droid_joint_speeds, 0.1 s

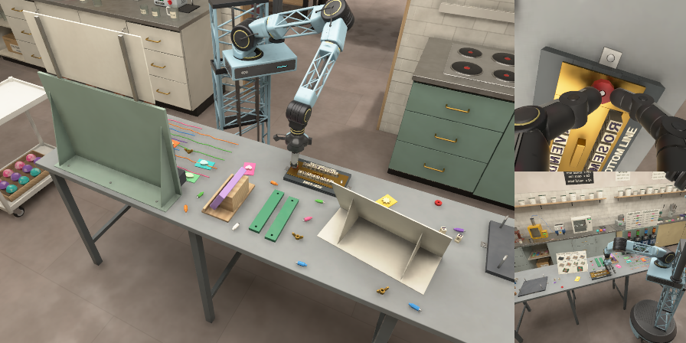R joints -44 66 -57 108 73 55 158, 684 26 51, -2 1 -100, -87 49 2, 8, tips 0 -11 171, 30 126 155, 0 21 176, -30 126 156. Torso joints 634. Base. Camera 1905 -542 1192, -71 23 -66, 31 95 -1

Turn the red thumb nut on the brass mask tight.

[-0.02, -0.03, -0.02, 0.02, -0.02, 0.01, 0.01, 0.93, 0.000, 0.000, 0.000, 0.000, 0.000, 0.000, 0.000, 0.000, 0.000, 0.000, 0.000, 0.000, 0.000, 0.000, 0.000, 0.00]
